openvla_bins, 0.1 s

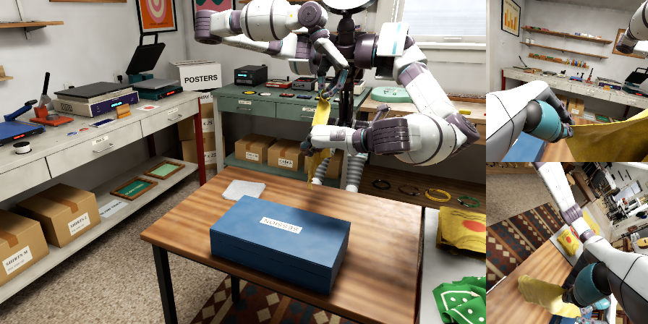R 278 -235 1118, -29 93 21, 89 34 -29, 0, tips 16 49 154, 26 62 154, 6 64 155. L 214 -41 1006, -18 30 94, 97 23 11, 0, tips 21 -53 154, 32 -67 156, 6 -61 154. Base. Camera 1456, -2 -91 -42

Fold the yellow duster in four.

131 129 132 125 128 127 0 128 128 128 128 128 128 128 128 128 128 125 127 120 134 128 0 128 128 128 128 128 128 128 128 128 128 128 128
